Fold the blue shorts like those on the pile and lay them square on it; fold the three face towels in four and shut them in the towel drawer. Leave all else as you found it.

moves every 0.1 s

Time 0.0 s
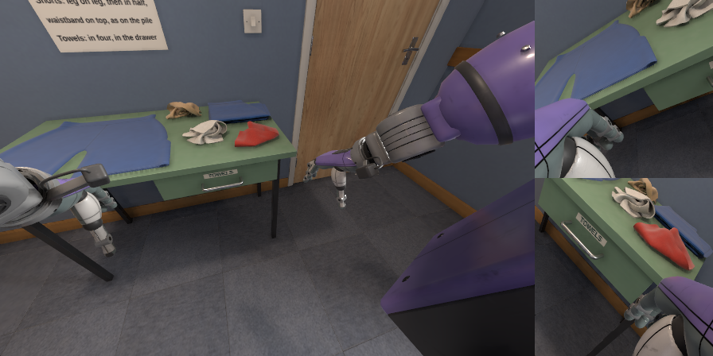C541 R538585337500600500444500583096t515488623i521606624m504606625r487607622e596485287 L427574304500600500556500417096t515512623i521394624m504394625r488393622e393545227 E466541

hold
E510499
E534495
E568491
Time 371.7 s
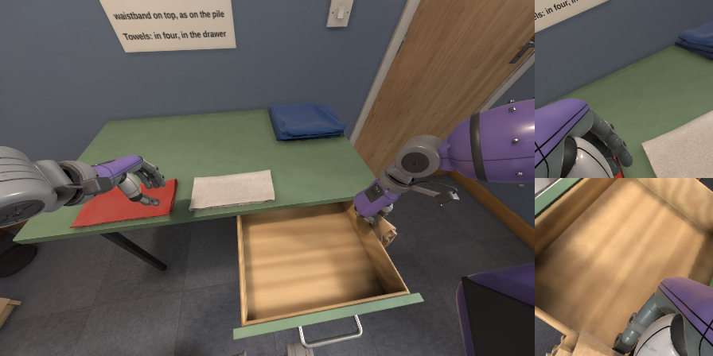C549 R576618315549587506414550488006t514529626i521550625m503550625r488547621e612515278 L438586316520597512515509401033t515477624i521430625m504429625r487429622e379553233 E491549

R477510497501500493500
R477512497501500493500e473497529
R477513497502500493500
R478514497502500493500
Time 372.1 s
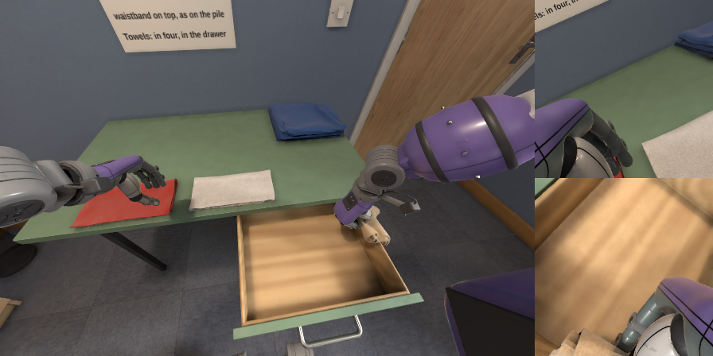C549 R566624314558581508420559489006t514529626i521550625m503550625r488547621e600514291 L438586316520597512515509401033t515477624i521430625m504429625r487429622e379553232 E491549

R480513498501500494500e477508521
R484512498501500495500e485514515
R489509499501500497500e491511509
hold
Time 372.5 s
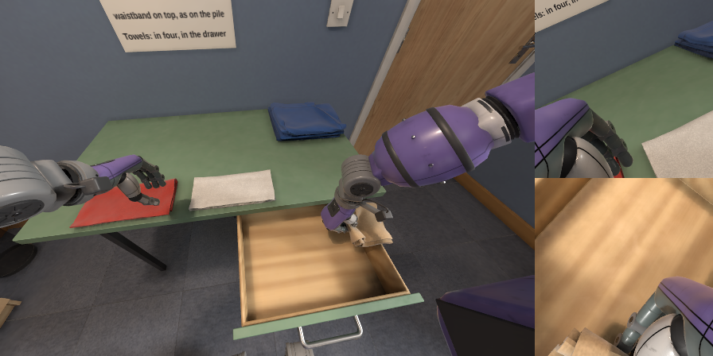C549 R560628313564577509424564489006t514529626i521549625m503550625r488547621e592517298 L438586316520597512515509401033t515477624i521430625m504429625r487429622e379553232 E491549

R498501500
hold
hold
hold
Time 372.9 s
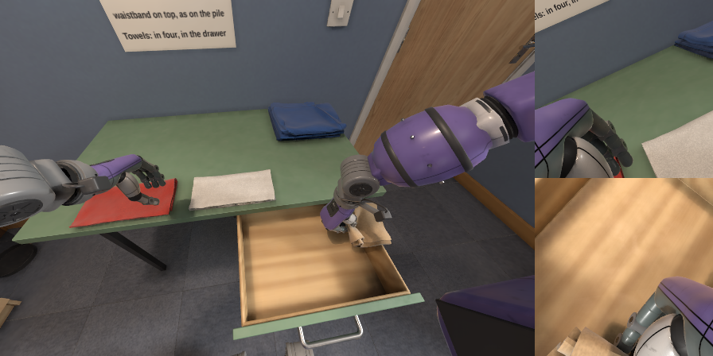C549 R560628314563577509424564489006t514529626i521549625m503550625r488547621e591518299 L438586316520597512515509401033t515477624i521430625m504429625r487429622e379553232 E491549

R497502499500500499500
R494504499500500498500e497508504
R490506499500500497500e497514505
R488508499501500497500e494516507
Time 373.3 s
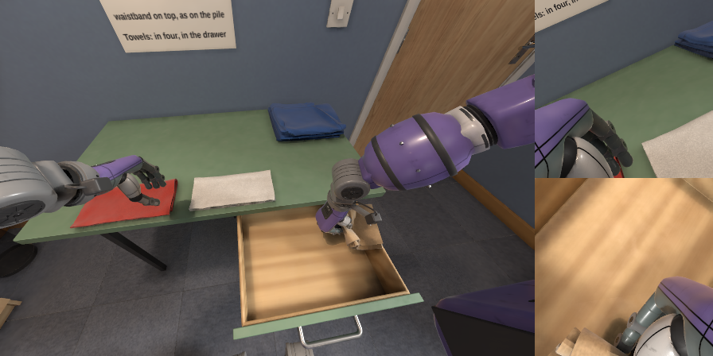C549 R557630313566575509426566489006t514529626i521549625m503550625r488547621e590521300 L438586316520597511515509401033t515477624i521430625m504429625r487429622e379553232 E491549

R487509499501500497500e493518506
R487509499501500497500e493518506
R487510499501500497500e492518506
R488510499500500497500e493519505
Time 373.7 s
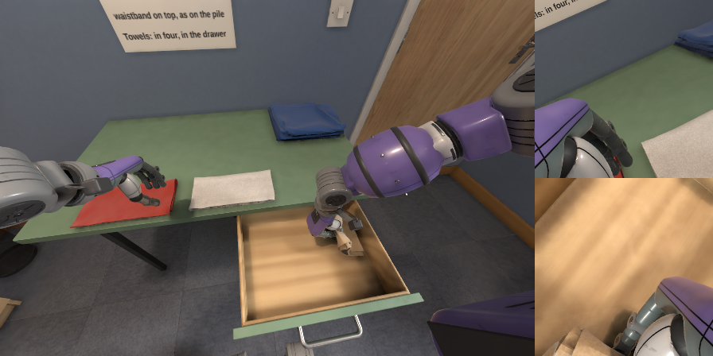C549 R551634313569572510429570490006t514529626i521549625m503550625r488547621e587529303 L438586316520597512515509401033t515477624i521430625m504429625r487429622e379553232 E491549

R488509501e492519504
R488511501501500498500e490516505
R489512502501500498500
R489511503500499498500e488513505
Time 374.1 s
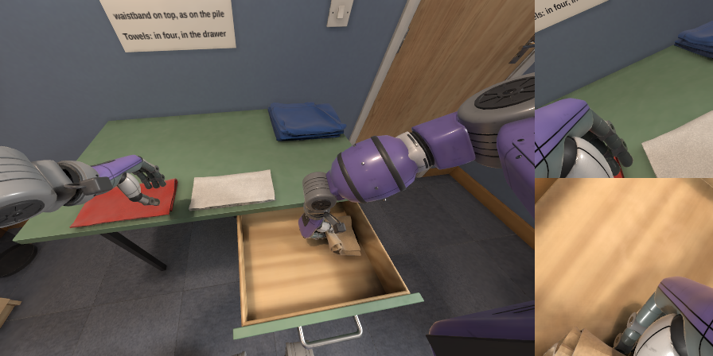C549 R547639314571570510431572490006t514529626i521549625m503550625r488547621e582536305 L438586316520597512515509401033t515477624i521430625m504429625r487429622e379553232 E491549

R490511503e492517502
R491511504501500499500e492515502
R493510504501500499500
R495507503
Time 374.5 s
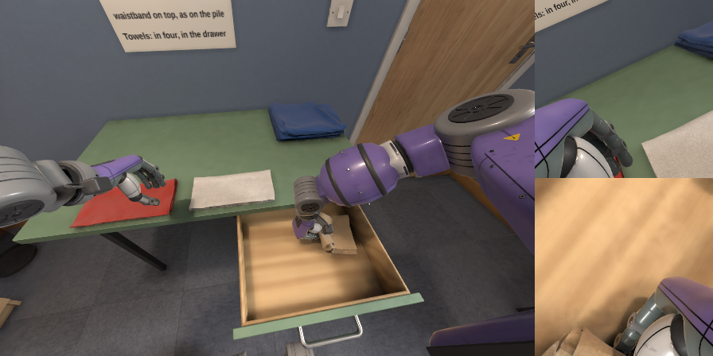C549 R543643315572568510432573490006t514529626i521549625m503550625r488547621e579542307 L438586316520597512515509401033t515477624i521430625m504429625r487429622e379553232 E491549

hold
R499501500
hold
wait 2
R500499500t503524492i499493497m501498498r499504501
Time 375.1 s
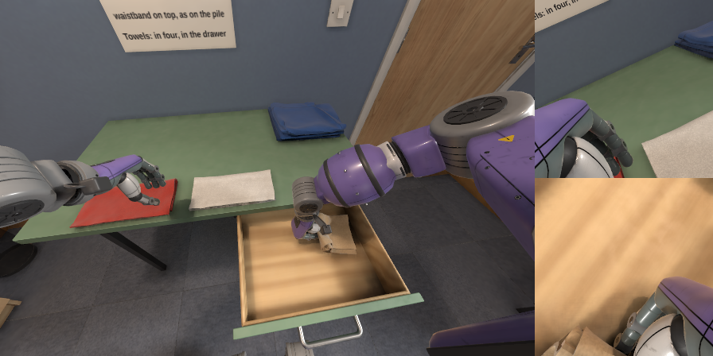C549 R543644315572569511432573490006t514529626i521549625m503550625r488547621e578543307 L438586316520597512515509401033t515477624i521430625m504429625r487429622e379553232 E491549

R501498500t502508497i500509501m501511501r499515502
R501497500t501491499i500524502m500523502r499526502
R500497500t501485499i499524501m501525501r500525500
R500498500t501481499i499519498m501519499r501516499
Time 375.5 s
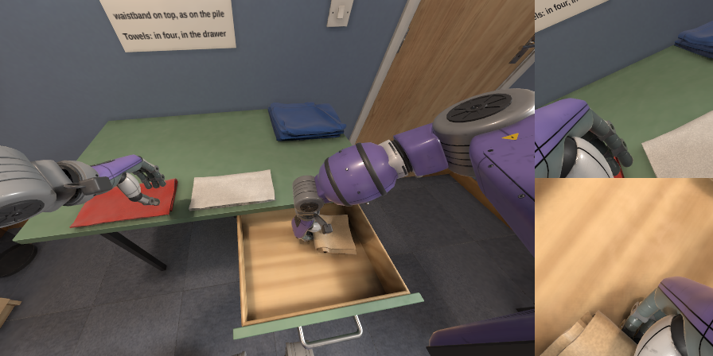C549 R543642315572568511432573491036t515520625i521572627m504570626r487573623e578542307 L438586316520597512515509401033t515477624i521430625m504429625r487429622e379553232 E491549

R500498500t501489499i500512498m501513498r501509498
R500499500t500497500i500506499m500512500r501505499
R500499500m500511500
R500499500m500511501r500502500
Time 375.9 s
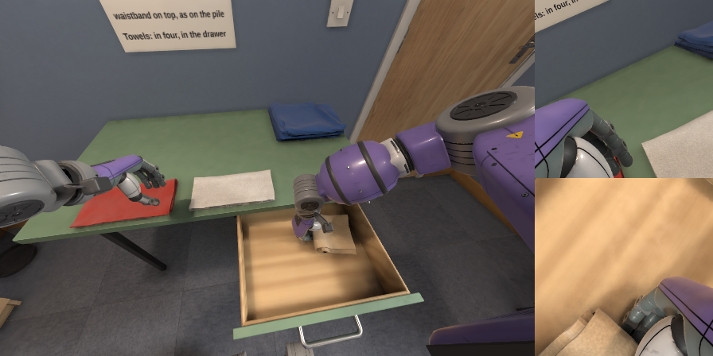C549 R543641316572569511432573491050t515514624i521580625m504577624r488579622e579541307 L438586316520597512515509401033t515477624i521430625m504429625r487429622e379553232 E491549

R500499500
R500499499i500499500m500508501
R500499499m499507501
R500498500
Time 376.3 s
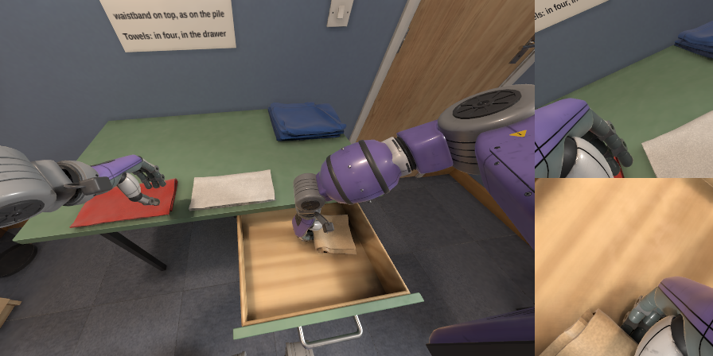C549 R543640315572569511432573491052t515514624i521579625m504583625r488580622e579541307 L438586316520597512515509401033t515477624i521430625m504429625r487429622e379553232 E491549

R500498500m499503501
hold
Rm500496500
Rm501494500
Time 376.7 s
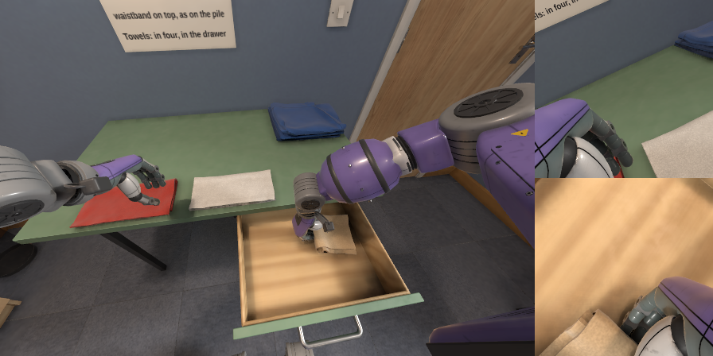C549 R543640315572568511432573490052t515514624i521579625m503584626r488580622e579540307 L438586316520597512515509401033t515477624i521430625m504429625r487429622e379553232 E491549

hold
Lt500503500i500497500m500497500r500497500
R497499500499500502500 L503500503500503501500t500509500i500491500m500491500r500491500
R494498499499500505500 L506501506499507502500t500514500i500486500m500486500r500487500
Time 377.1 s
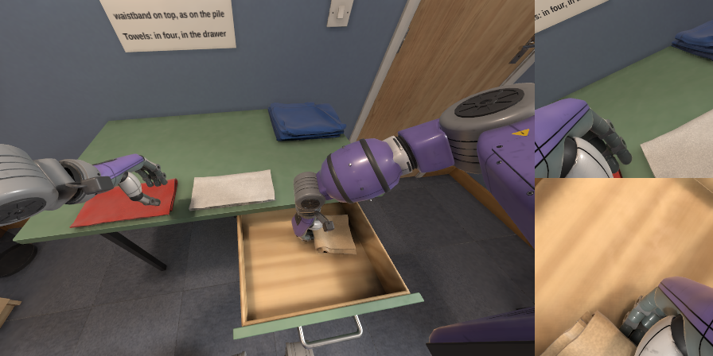C549 R542640315571570510431571490050t515514624i521579625m504580626r488580622e579540307 L439586317519598511511509401043t515482624i521424625m504424625r487424622e379554233 E491549

R491496499499500508500 L510501508499511502500t500517500i500483500m500484500r500486500
R488495498499500510500 L513501510499514503500r500488500
R489494498498500510500 L513501511499515503500
R490494498498500510500 L513501511499515503500
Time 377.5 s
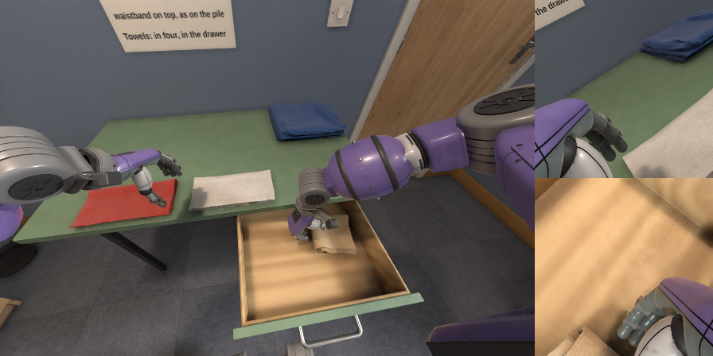C549 R537638314560580509421560488050t515514624i521579625m504580626r488580622e583539305 L444587321517598505490507401071t515496624i521410625m504410625r487410622e382557240 E491549

R491493499499501510500 L513502510500515503500m500499500
R491493498499501510500 L513502509500515502500
R492492497498501510500 L512502509500515502500
R494491498498501509500 L512502509500515502500
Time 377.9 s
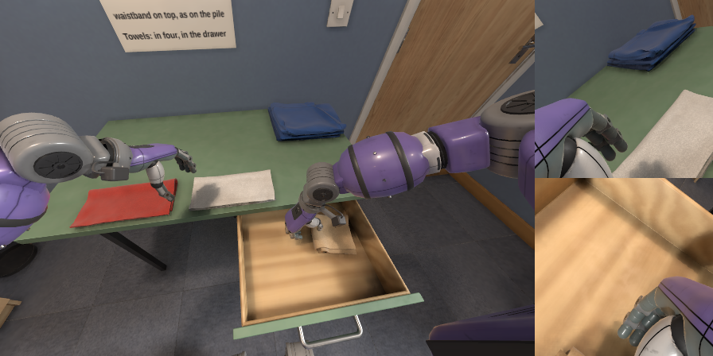C549 R533635313547588506413548489050t515514624i521579625m504580626r488580622e589538302 L449588325514599501467506406072t515497624i521410625m504410625r487410622e385560247 E491549

R495490498499502509500 L513502508500515502500
R497489497499502509500e512490493 L513502509501515502500
R500487497499503509500e514489491 L512503509501515502500
R503484498499504510500e517488488 L512503509500515502500
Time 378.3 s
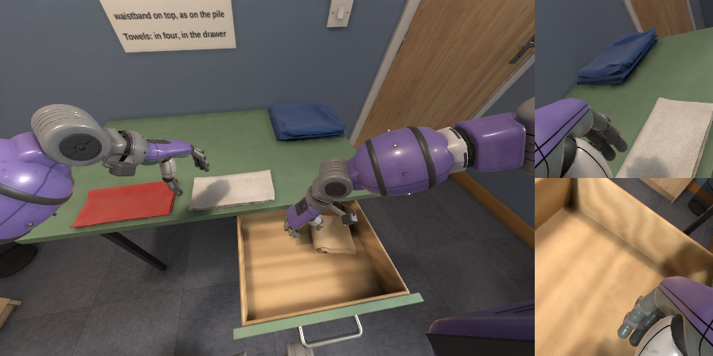C549 R531630312535594504407535492050t515514624i521579625m504580626r488580622e594535299 L455589329511599499446505416072t515497624i521410625m504410625r487410622e389562254 E491549

R505481498499506510500e522486484 L513504509500515502500
R506479497499507510500e523490481 L513504508501514501500
R504487498499505506500e515495487 L508502505501508501500
R501496499e505497496
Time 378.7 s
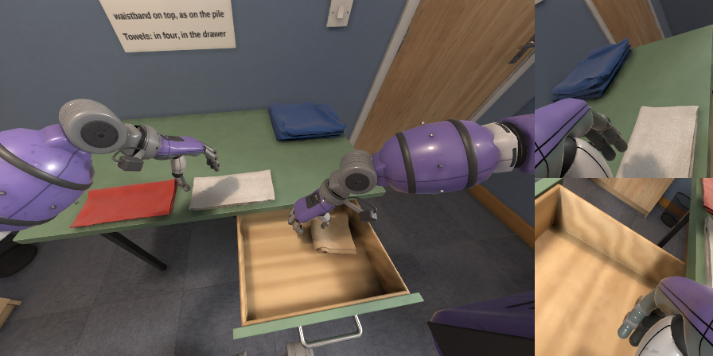C549 R533623311524597501403524499050t515514624i521579625m504580626r488580622e602531292 L459590331508600498433504426072t515497624i521410625m504410625r487410622e393563260 E491549

L500500501500500500500
R500500500500500500500
hold
hold
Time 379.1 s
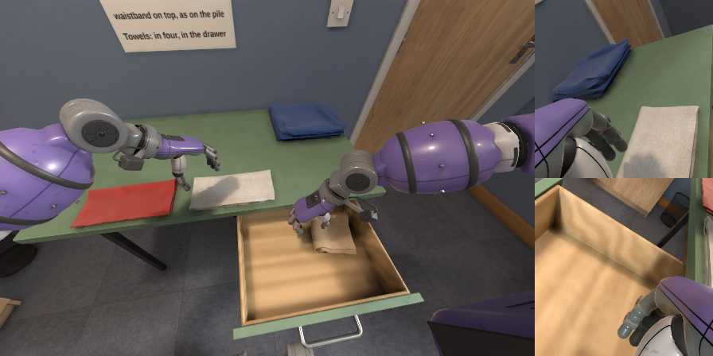C549 R533623311524597501403524499050t515514624i521579625m504580626r488580622e603530292 L459590332508600498434504425072t515497624i521410625m504410625r487410622e393563260 E491549

hold
hold
L500501499
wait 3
R504490499500505504500 L506501504500507501500
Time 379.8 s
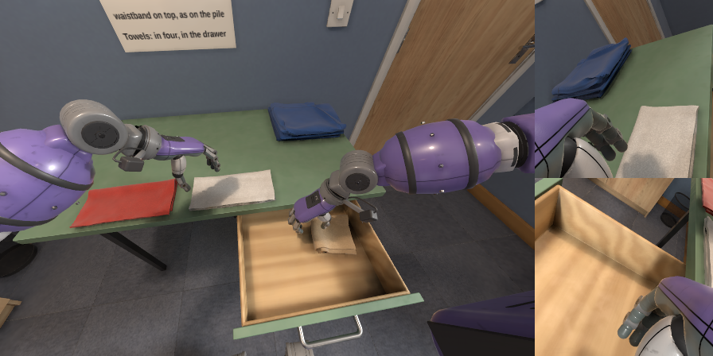C549 R533623311524597501403524499050t515514624i521579625m504580626r488580622e603530292 L459590331508600498434504425072t515497624i521410625m504410625r487410622e393563260 E491549

R508479498500510508500 L511503508501513502500
R512475499501512509500 L514505509501515502500
R514477499501512508500 L513505508501515502500
R517480500500511506500 L511504507501514502500
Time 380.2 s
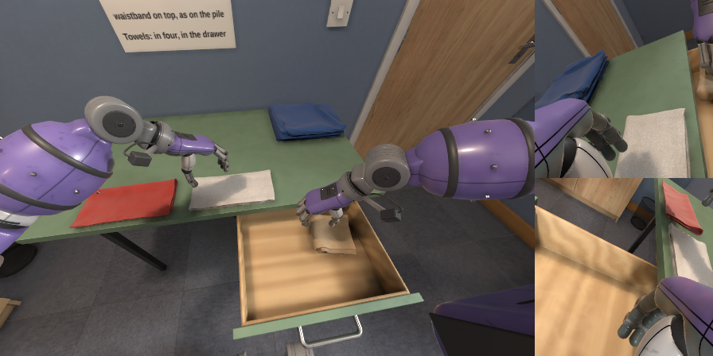C549 R537613311512599499402512515050t515514624i521579625m504580626r488580622e613529279 L464592335505600498419503441072t515497624i521410625m504410625r487410622e398564266 E491549

R520482501500511504500 L509504506501512502500
R522485502500510503500 L508504505501510502500
R523487503501509503500 L507504504501509501500
R524489503501509503500 L506503504501509501500
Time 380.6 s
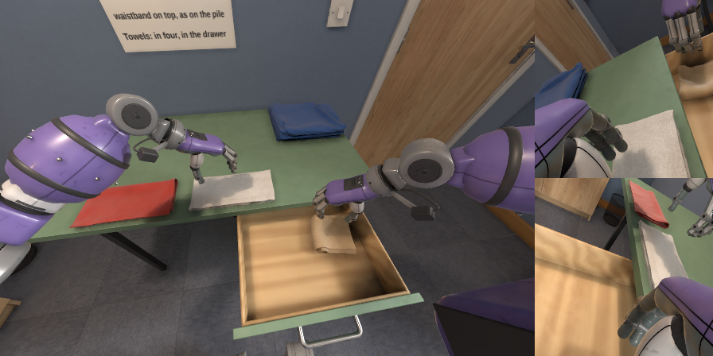C549 R546606311506600498405506530050t515514624i521579625m504580626r488580622e621531265 L467594337503600499411502455072t515497624i521410625m504410625r487410622e403565271 E491549

R525489503500509502500 L506503504501508502500
R525490503500509502500 L506503504501507501500
R525491503501509502500 L505504503501506501500
R525493503501509502500 L504504503500506501500
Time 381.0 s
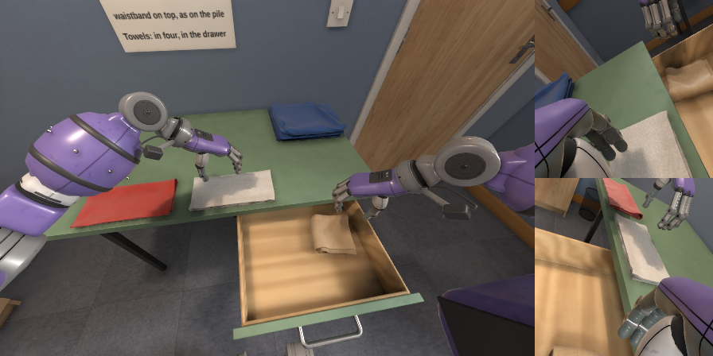C549 R557602312502600499410502543050t515514624i521579625m504580626r488580622e626536251 L470595339501600500406501466072t515497624i521410625m504410625r487410622e406565274 E491549

R526494503501509502500 L504505503500506501500
R527495503501510501500 L504505503500506500500
R526496503501511501500e502508476 L503506503500505500500
R526496503502511502500e501506476 L503506502501505500500
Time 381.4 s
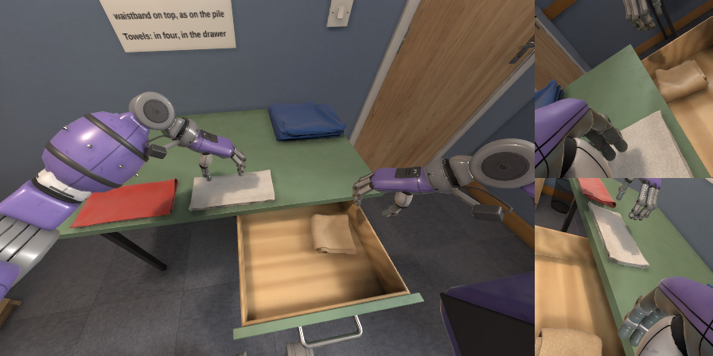C549 R568599314499600501417499556050t515514624i521579625m504580626r488580622e627540239 L471598340500600500403500474072t515497624i521410625m504410625r487410622e409565276 E491549

R527497503502511502500 L503507502501505500500
R527497502501511501500 L503508502500504500500
R526497502501511501500 L503508502500504500500
R526498503501511502500 L503508502500504500500
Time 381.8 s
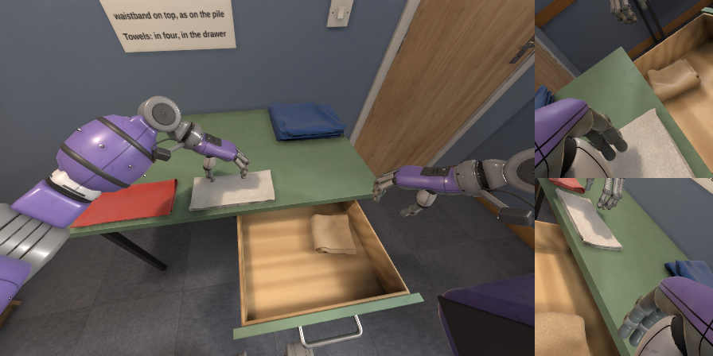C549 R580598315497600503428495569050t515514624i521579625m504580626r488580622e627544230 L473601341500600500402500481072t515497624i521410625m504410625r487410622e411566278 E491549

R526498503502511502500 L502509502500503500500
R527499503502511501500 L501509502500502500500
R525499502501510500500 L501508501500502500500
R521500502501509500500 L501507501
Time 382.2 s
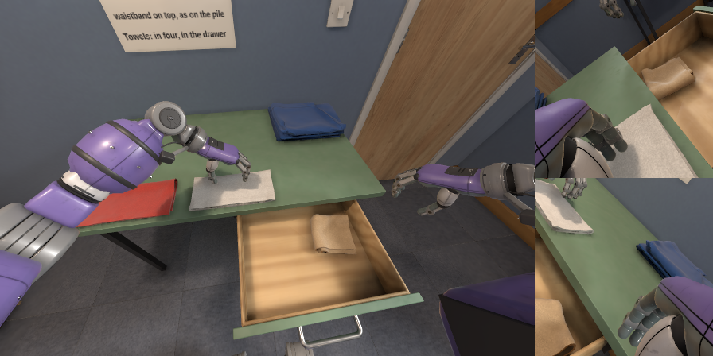C549 R592597316495600506441492580050t515514624i521579625m504580626r488580622e625547223 L473605342500600500401500485072t515497624i521410625m504410625r487410622e413567278 E491549

R515500502501506501500 L500506501500501500500
R508500501501503500500
hold
hold
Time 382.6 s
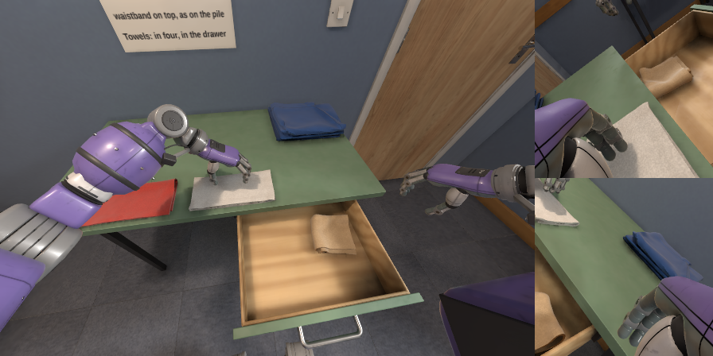C549 R596597316495600508446491583050t515514624i521579625m504580626r488580622e625548221 L473606342500600500401500486072t515497624i521410625m504410625r487410622e414568278 E491549

L500505500
L499510500
L499512501
L499511501
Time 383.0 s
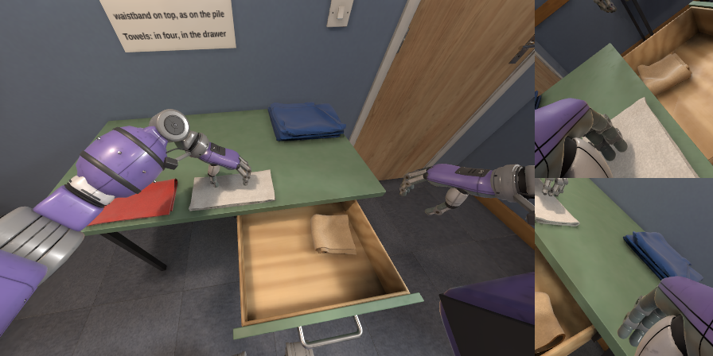C549 R595597316496600508445491583050t515514624i521579625m504580626r488580622e625548221 L473609342500600500401500486072t515497624i521410625m504410625r487410622e414569278 E491549

L499511501e499500499
L498511501
L498511501
L499511500
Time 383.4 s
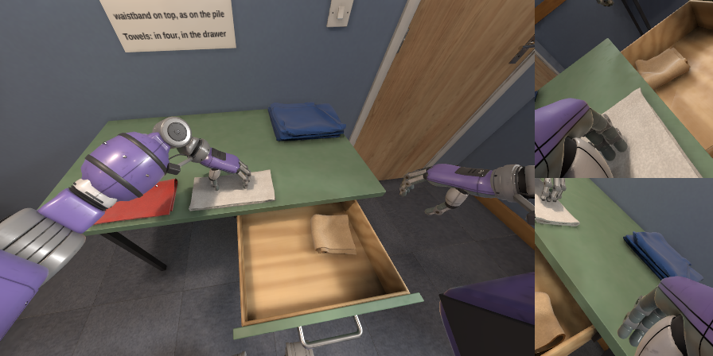C549 R595597316496600508445491583050t515514624i521579625m504580626r488580622e625548221 L473614342500600500401500486072t515497624i521410625m504410625r487410622e414570277 E491549

L500507500
hold
L499502500
hold
Lt500496500i500504500m500503500r500502500
Lt500494500i500507500m500505500r500504500
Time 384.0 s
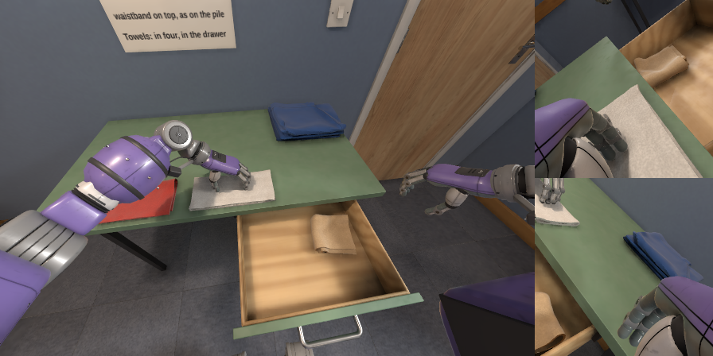C549 R595597316496600508445491583050t515514624i521579625m504580626r488580622e625548221 L472616342501600500401501486072t515497624i521410625m504410625r487410622e414570277 E491549

hold
Lt500494500i500507500m500505500r500505500
Lt500494500i500506500m500505500r500505500
Li500506500m500505500r500505500
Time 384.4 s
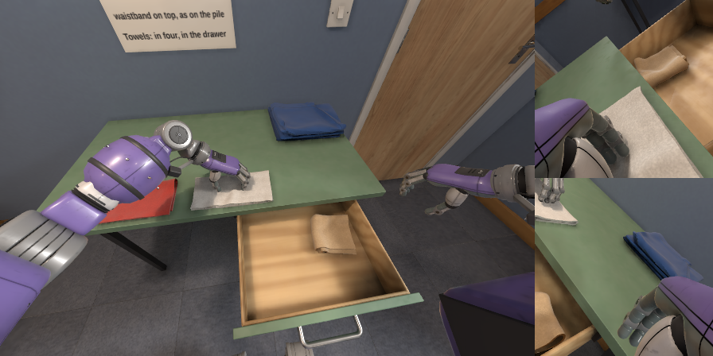C549 R595597316496600508445491583050t515514624i521579625m504580626r488580622e625548221 L472616342501600500401501486060t515491624i521417625m504416625r487415622e414570277 E491549

Lt500495500i500505500m500505500r500505500
Lt500495500i500505500m500505500r500505500
Lt500495500i500505500m500505500r500505500
Lt500495500i500505500m500505500r500505500
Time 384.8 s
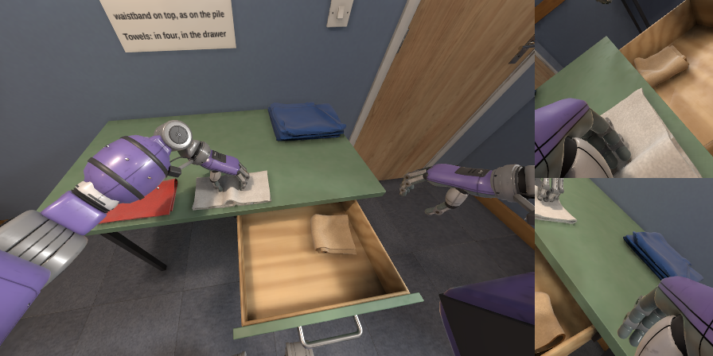C549 R595597316496600508445491583050t515514624i521579625m504580626r488580622e625548221 L472616342500600501401501486050t515487624i521423625m504421625r487421622e414570277 E491549

Lt500495500i500504500m500505500r500505500
Li500504500m500504500r500506500
Lt500496500i500504500m500504500r500506500
Lt500495500i500504500m500504500r500506500
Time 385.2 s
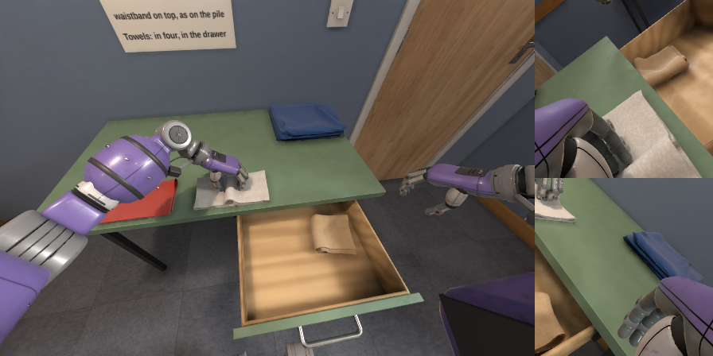C549 R595597316496600508445491583050t515514624i521579625m504580626r488580622e625548221 L472616342500600500401501486042t515484624i521427625m504427625r487428622e414570277 E491549

Li500504500m500504500r500506500
Lt500495500i500504500m500504500r500506500
Lt500495500i500504500m500504500r500506500
Lt500495500i500504500m500504500r500506500
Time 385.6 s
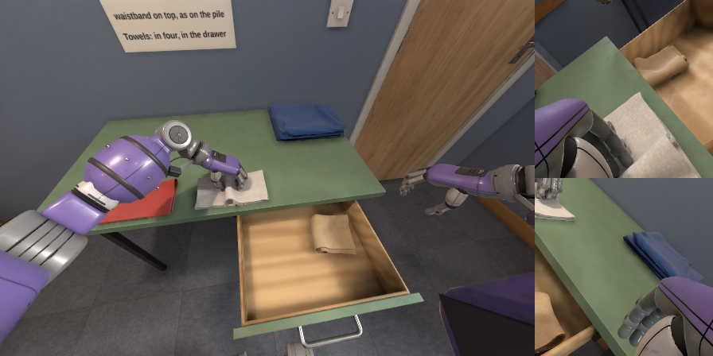C549 R595597316496600508445491583050t515514624i521579625m504580626r488580622e625548221 L472616342500600500401500486034t515480624i521431625m504431625r487435622e414570277 E491549

Lt500495500i500504500m500504500r500506500
Lt500495500i500504500m500504501r500506499
Lt500495500i500504500m500504501r500507499
Lt500494500i500504500m500504500r500506500
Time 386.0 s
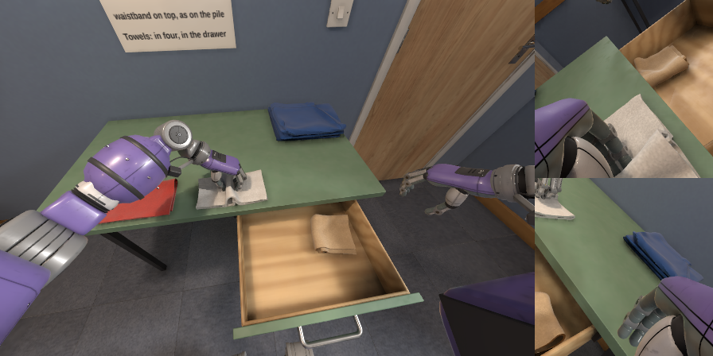C549 R595597316496600508445491583050t515514624i521579625m504580626r488580622e625548221 L472616342500600501401500486025t515476625i521436625m504436625r487442622e414570277 E491549

Lt500494500i500505500m500505500r500505500
Lt500493500i500505500m500505500r500505500
Lt500493500i500505500m500505500r500506500
Lt500492500i500506500m500506500r500506500
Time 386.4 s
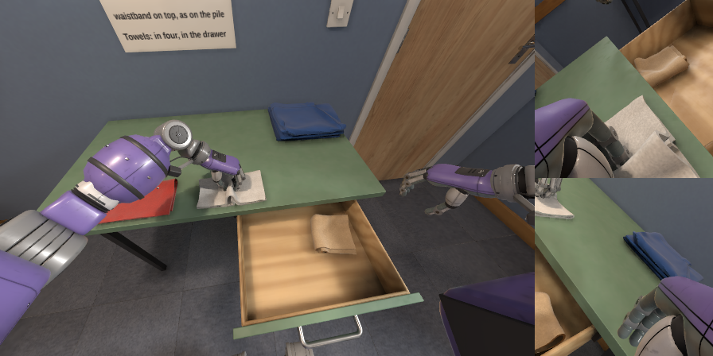C549 R595597316496600508445491583050t515514624i521579625m504580626r488580622e625548221 L472616343500600501401501486018t515473625i521440626m504440626r487448622e414570277 E491549

Lt500496499i500506499m500506499r500505500
Li500507499m500507499
Li500507499m500507499
Lt500496499m500506499
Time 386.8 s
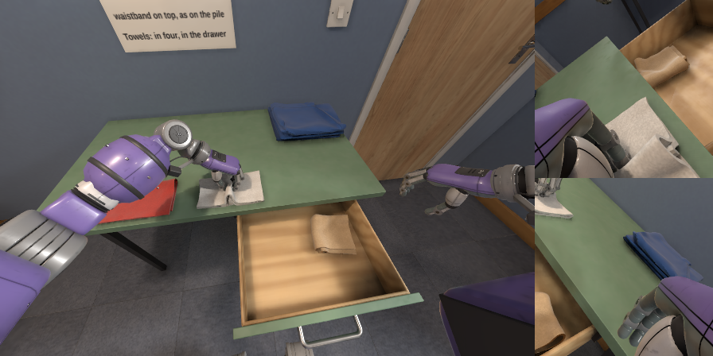C549 R595597316496600508445491583050t515514624i521579625m504580626r488580622e625548221 L472615343500600501401501486013t515473625i522445626m503445626r487453622e414570277 E491549

Li499506499m501507499
Li499506499m501507499
Li500505499m500502499
Lt501485497i500505498m500504498
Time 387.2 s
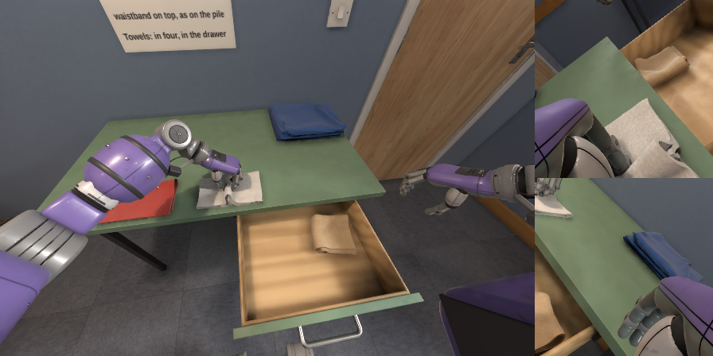C549 R595597316495600508445491583050t515514624i521579625m504580626r488580622e625548221 L473615343501600501401501486011t515474626i521449626m504448627r487453622e414570277 E491549

Lt501477494i499509496m500506496
Lt502471491i498511495m501508496
Lt502471491m501509496
hold
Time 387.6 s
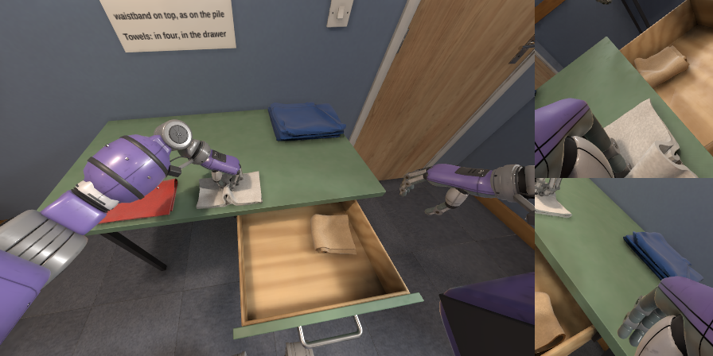C549 R595597316496600508445491583050t515514624i521579625m504580626r488580622e625548221 L472615343500600501401500486007t515472625i519452625m504449626r487453622e414570277 E491549

Li500511495
L500503500t503472491
hold
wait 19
L500499500
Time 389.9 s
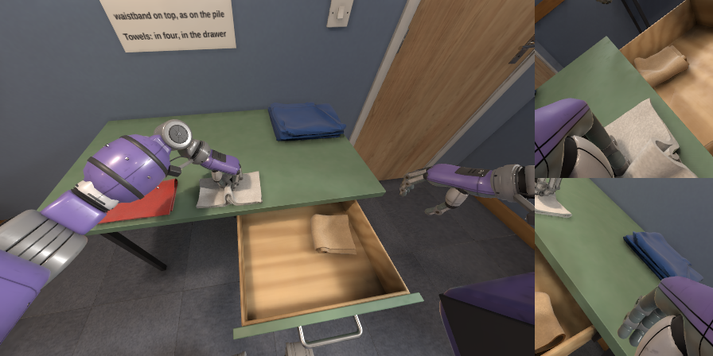C549 R595597316496600508445491583050t515514624i521579625m504580626r488580622e625548221 L472615343500600501401500486007t515471625i519449625m504449626r487453622e414570277 E491549

L500495500
L500490500m501509496
L500485500
L500483500
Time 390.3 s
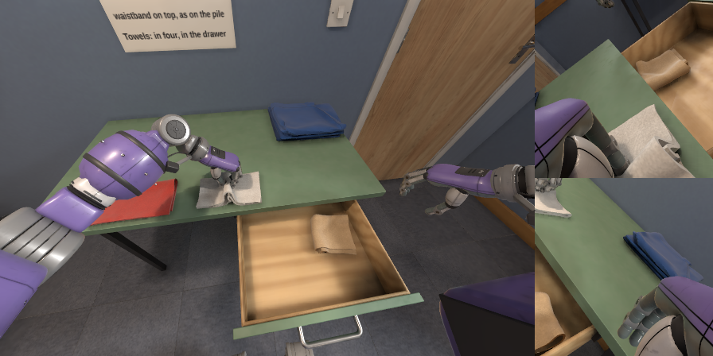C549 R595597316496600508445491583050t515514624i521579625m504580626r488580622e625548221 L472611342500600500401500486006t515470625i519449626m504448626r487453622e414569278 E491549

L500483500
L500483499
L500483499
L500483498
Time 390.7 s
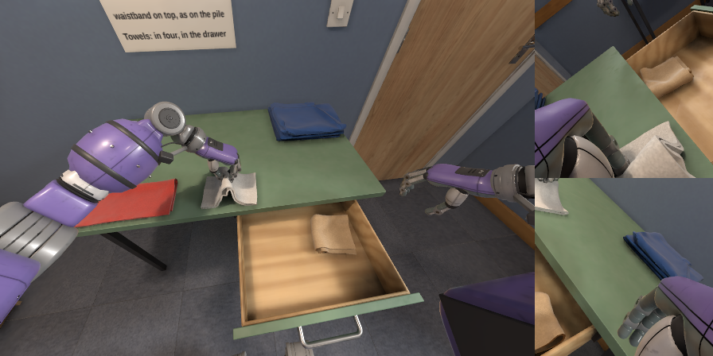C549 R595597316496600508445491583050t515514624i521579625m504580626r488580622e625548221 L472604342500600500401500486006t515470625i519449626m504448627r487453622e413566279 E491549

L499483497
L499484497
L499485496
L499484495
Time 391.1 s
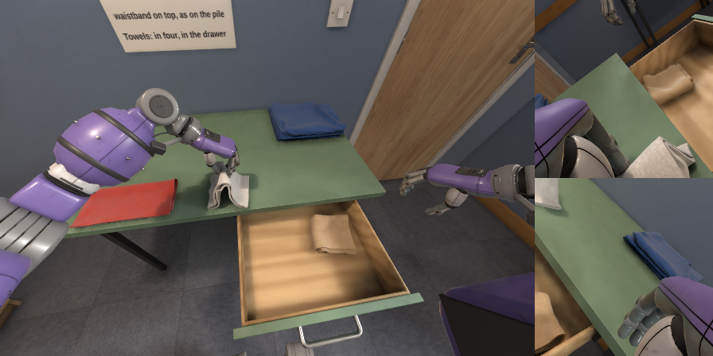C549 R595597316496600508445491583050t515514624i521579625m504580626r488580622e625548221 L472597341500600500401500486006t515470625i519449626m504448627r487453622e411564279 E491549

L498484495
L499485493499500501500
L499486491
L499487490500500501500
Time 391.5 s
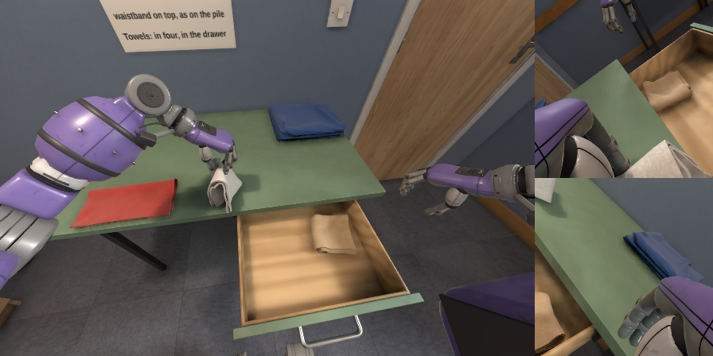C549 R595597316495600508445491583050t515514624i521579625m504580626r488580622e625548221 L471590338499600500401499486006t515470625i519449626m504449627r487453622e409561278 E491549

L499489489500500502500
L499490487499500503500
L499491487
L499493490499500502500
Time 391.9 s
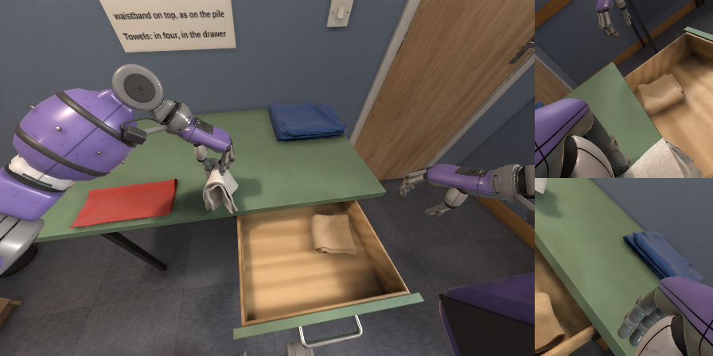C549 R595597316495600508445491583050t515514624i521579625m504580626r488580622e625548221 L471586332496600500401496486006t515470626i519449626m504449626r487453622e406560277 E491549

L499496492
L499498496
L500499499
hold
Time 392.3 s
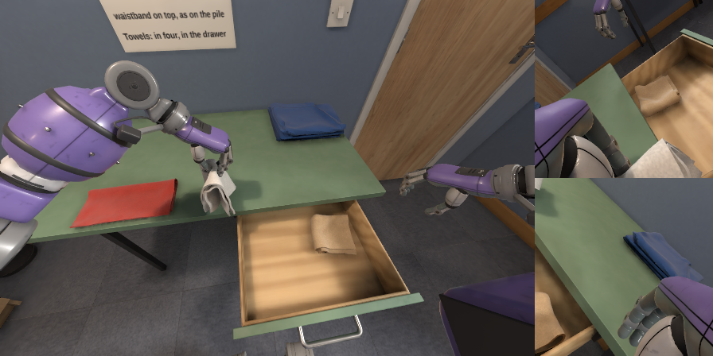C549 R595597316496600508445491583050t515514624i521579625m504580626r488580622e625548221 L470584330495600499401495486006t515470626i519449626m504449626r487453622e405559277 E491549

hold
hold
hold
L500500495
